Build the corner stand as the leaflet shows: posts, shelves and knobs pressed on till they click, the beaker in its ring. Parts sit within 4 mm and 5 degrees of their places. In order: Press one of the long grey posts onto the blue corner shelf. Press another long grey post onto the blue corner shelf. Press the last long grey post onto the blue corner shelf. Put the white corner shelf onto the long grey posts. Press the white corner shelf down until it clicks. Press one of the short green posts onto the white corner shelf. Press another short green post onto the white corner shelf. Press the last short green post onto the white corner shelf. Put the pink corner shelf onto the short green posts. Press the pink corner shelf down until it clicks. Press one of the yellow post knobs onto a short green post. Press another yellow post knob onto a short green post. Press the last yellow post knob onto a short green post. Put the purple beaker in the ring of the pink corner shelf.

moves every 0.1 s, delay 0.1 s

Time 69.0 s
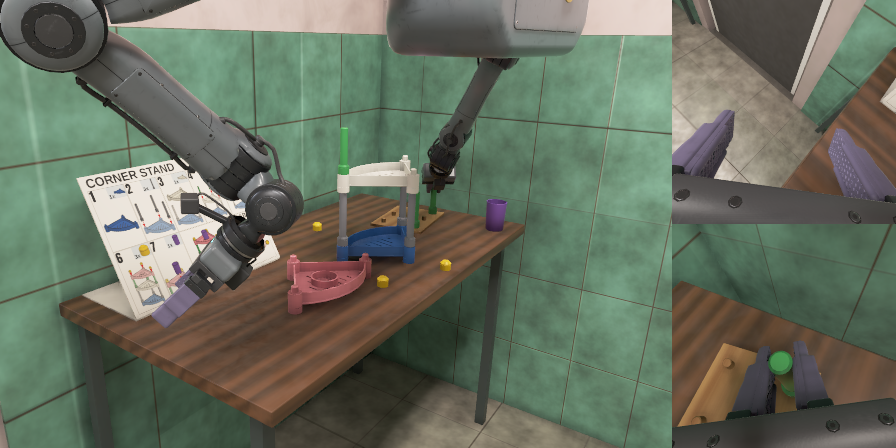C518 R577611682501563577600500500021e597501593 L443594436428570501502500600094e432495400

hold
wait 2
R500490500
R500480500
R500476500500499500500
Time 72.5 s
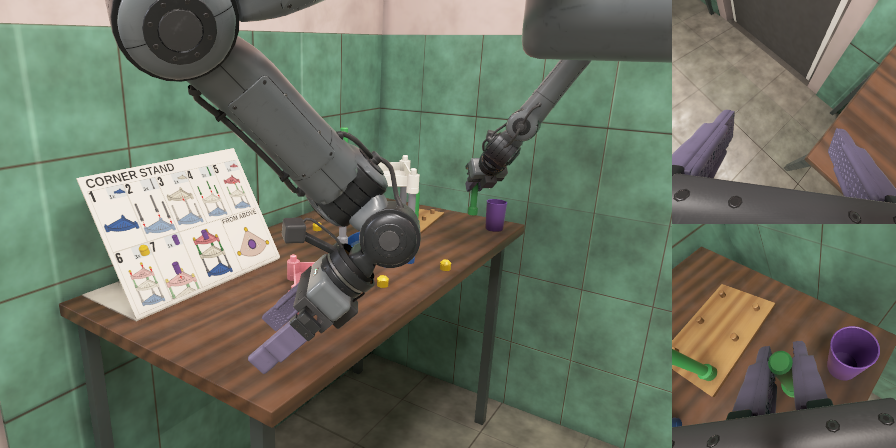C518 R598598638488563577599500515020e646488569 L481594409428570501502500600094e470495373

R493489492500498500500 L490502508500495500460
R486479484500495500500 L481505515500490500460
R482474481500494500500 L476506516500488500460
R481473480500494500500 L474505518500487500460e523522471
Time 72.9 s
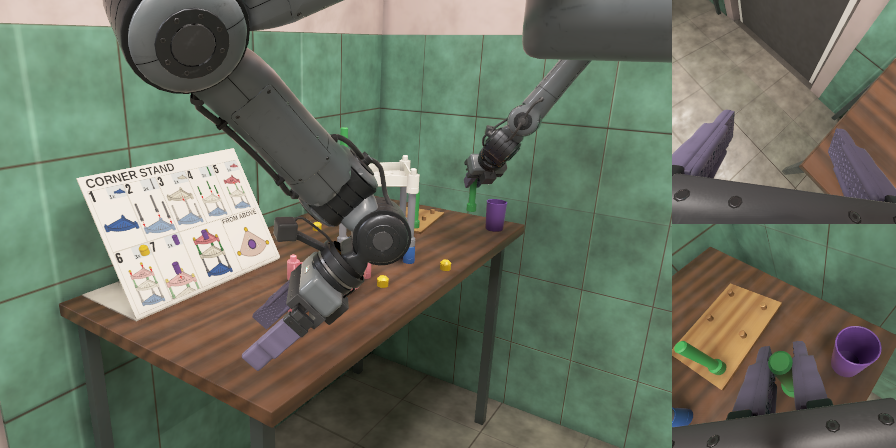C518 R595594634486563576598500519020e649485569 L477595413428570496494500600090e473498366

R480472480500493500500 L472504520500487500460
R479471478500493500500 L470505520501487500471
R478470477500492500500 L470506522501486500500
R475468475500491500500 L467505524500484501500
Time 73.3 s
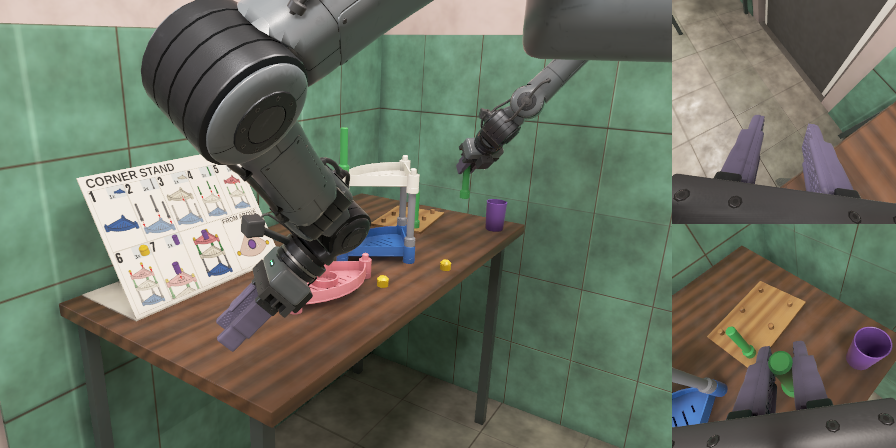C518 R586581625478563574596500528020e656479568 L464597420431570481474500597032e486511356

R473466472500490500500 L466506525500483501500
R471465470500490500500 L466507525501483500500
R470466470500492500500 L468507524501484500500
R469468470500493500500 L474505520500487500500
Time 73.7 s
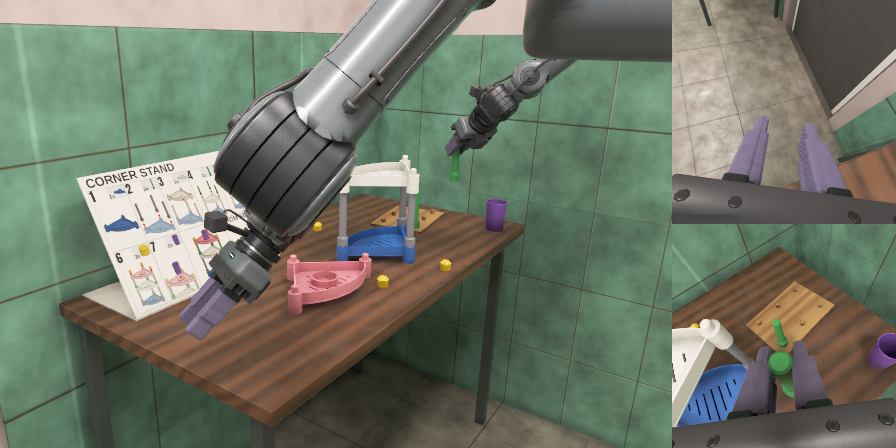C518 R575566612468564570591499542020e663474565 L449600430438570464450500587032e495527367

R468470469500493500500 L481503516500490501500
R467473467500493500500e487494508 L490502508
R465478466500493500500e478495511 L497501503500499500500
R463484465500491500500e475498512
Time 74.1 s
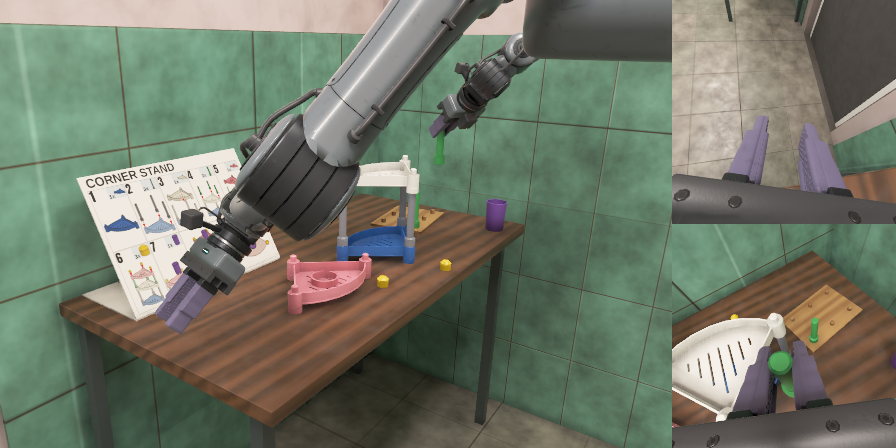C518 R561553598460563567586499552020e660472567 L441602436444569455438500578032e495532380

R463491466500489500500e474500510
R472502474500490500500
R482511483499493500500
R492510492499496500500
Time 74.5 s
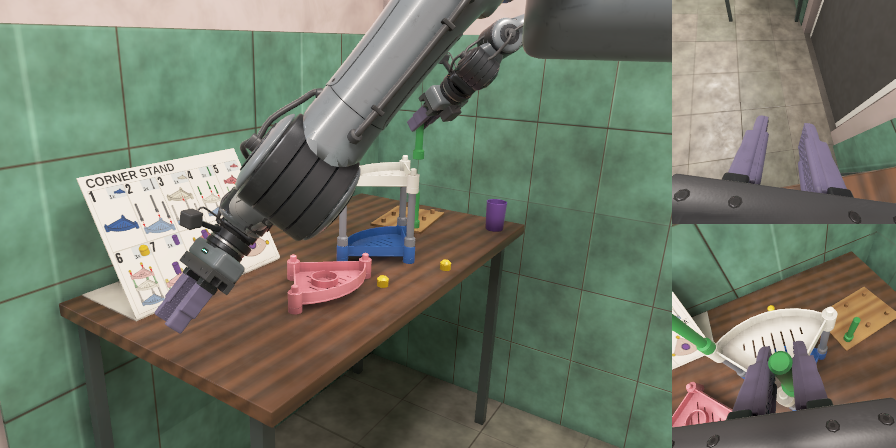C518 R547549583451563560577499563020e649472571 L440602436444569455438500578032e495532380

R498504498
hold
hold
hold
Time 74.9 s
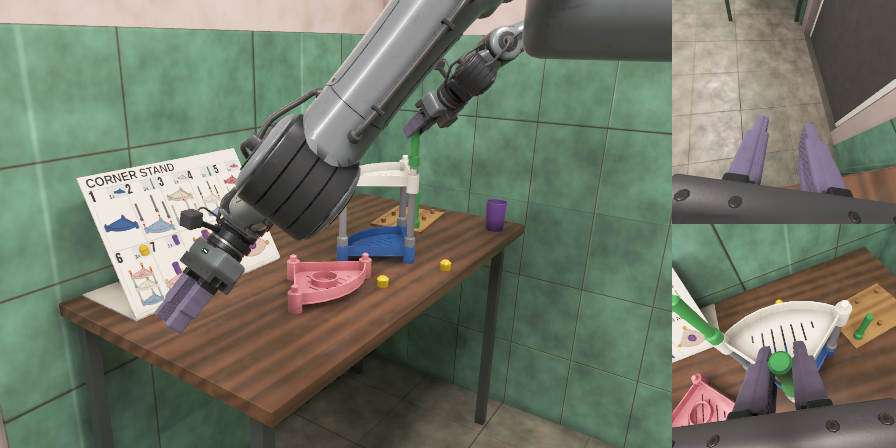C518 R545551581449564558575500566020e648473571 L441602436444570455438500578032e495532380

hold
L499500500
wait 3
R500503500
R500506499
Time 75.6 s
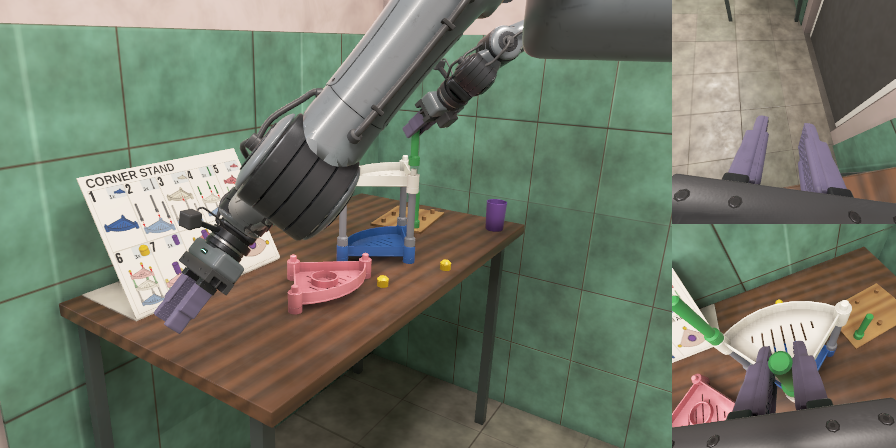C518 R545552581449564558575500566020e648473571 L440602436444570455438500578032e495532380

R500508499
R500509499501500500500
R500509500
R500508500
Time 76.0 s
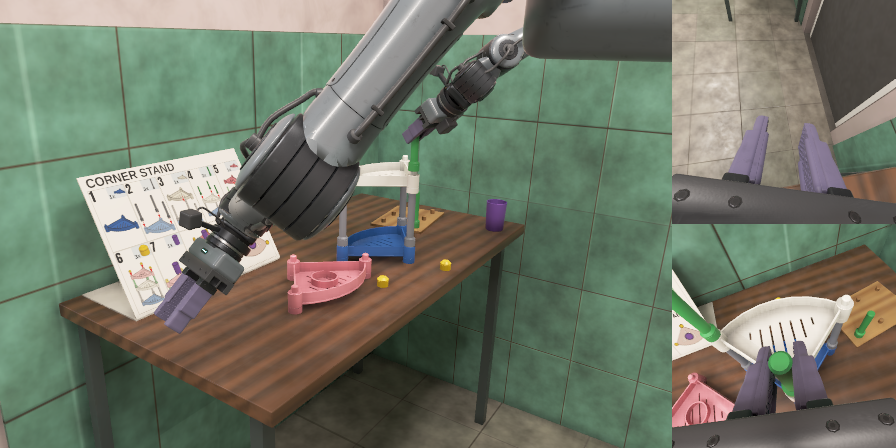C518 R545555581449563559575499566020e647474571 L440602436444570455438500578032e495532380

R500507500
R500507500
R500509499
R501510498
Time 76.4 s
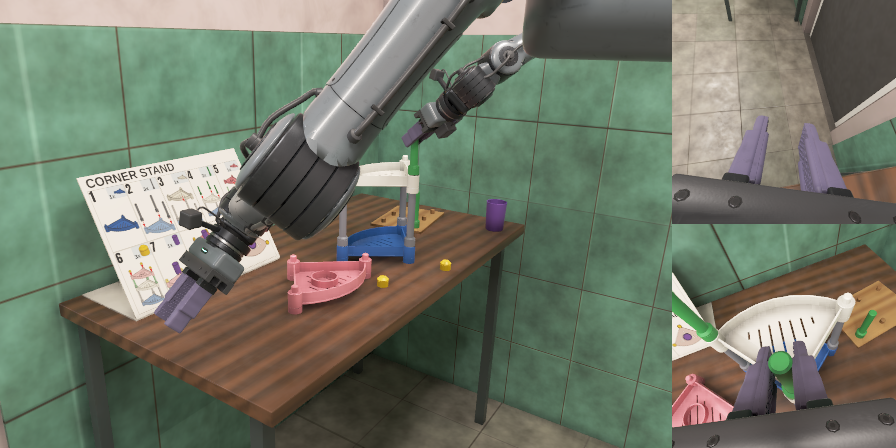C518 R544557581449562559575499566020e646475571 L440602437444570455438500578032e495532380

R502506498
R502501498
R501500499 L499499499
R500500500
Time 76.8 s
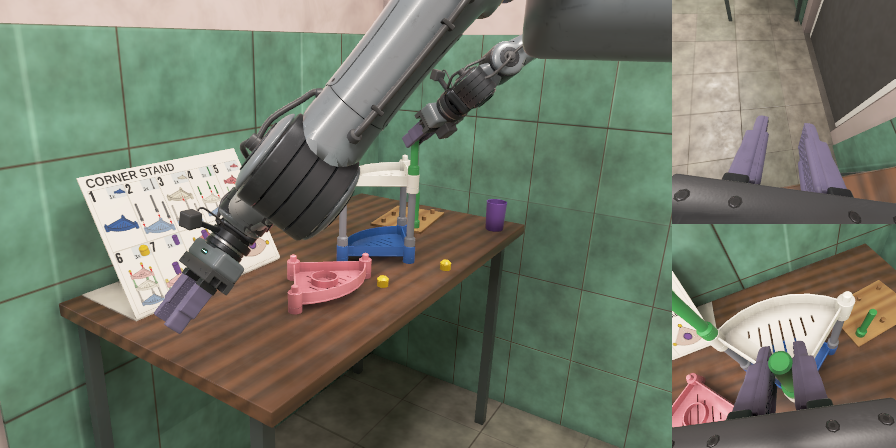C518 R545557581449563559575500566020e646476571 L440602436444570455438500578032e495532380

hold
hold
R500500500500500500528
hold
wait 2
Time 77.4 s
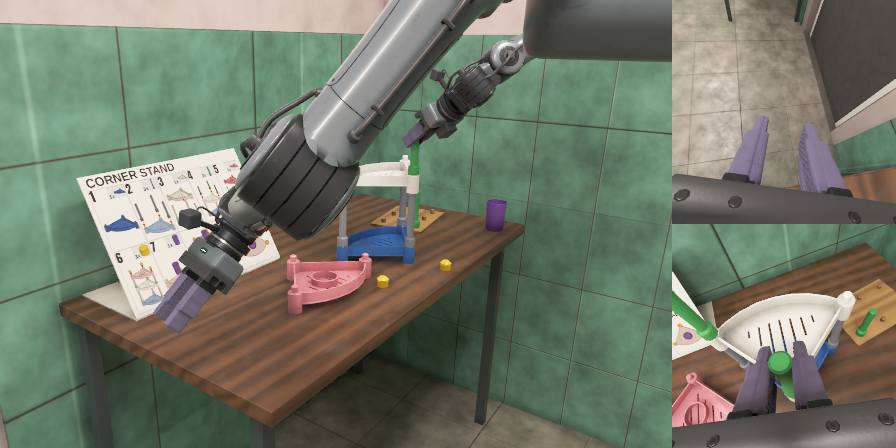C518 R545557581449563558575500566026e647475571 L440602436444570455438500578032e495532380

hold
hold
R500497500
R500484500
